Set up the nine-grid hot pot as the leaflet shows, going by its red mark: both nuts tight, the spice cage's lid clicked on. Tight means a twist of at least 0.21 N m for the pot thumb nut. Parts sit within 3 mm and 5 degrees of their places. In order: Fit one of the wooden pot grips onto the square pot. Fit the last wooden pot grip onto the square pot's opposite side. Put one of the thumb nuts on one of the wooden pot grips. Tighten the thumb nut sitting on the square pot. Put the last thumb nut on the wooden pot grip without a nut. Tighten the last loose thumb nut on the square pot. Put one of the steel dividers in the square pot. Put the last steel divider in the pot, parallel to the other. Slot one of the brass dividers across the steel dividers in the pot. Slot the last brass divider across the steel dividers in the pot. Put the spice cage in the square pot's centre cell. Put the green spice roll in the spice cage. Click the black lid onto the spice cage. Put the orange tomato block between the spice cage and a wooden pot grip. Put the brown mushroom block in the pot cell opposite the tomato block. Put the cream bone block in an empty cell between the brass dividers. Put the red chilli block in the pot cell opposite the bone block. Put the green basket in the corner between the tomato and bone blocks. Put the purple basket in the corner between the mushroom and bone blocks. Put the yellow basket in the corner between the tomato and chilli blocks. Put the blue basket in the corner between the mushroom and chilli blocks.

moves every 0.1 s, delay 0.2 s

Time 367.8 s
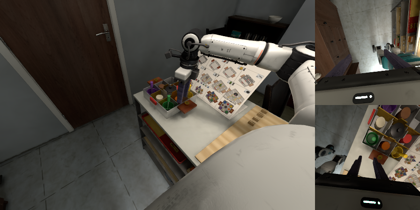C545 R532603366500600501559499581044e598538324 L398520235500600500582500557128e401484166 E466545

R548500480499505500500
R548500479499505500500
R548500479499505499500
R548500480499505499500
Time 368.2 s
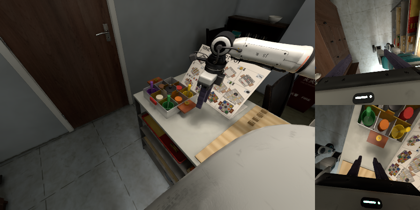C545 R554603357499600500565500576044e614535307 L398520235500600500582500557128e401484167 E466545

R548499480500506500500e521497456
R548499479500506500500
R548500479499505500500
R548500480499505499500
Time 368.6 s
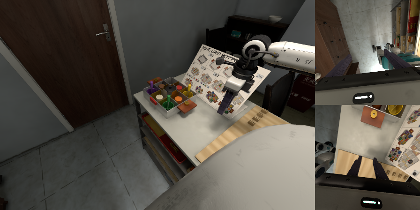C545 R575602348499600501572500570044e624533287 L398520235500600500582500557128e401483167 E466545

R548499481500505499500e507497459
R548499480500506500500e504501462
R548500479499506500500
R548500480500505499500
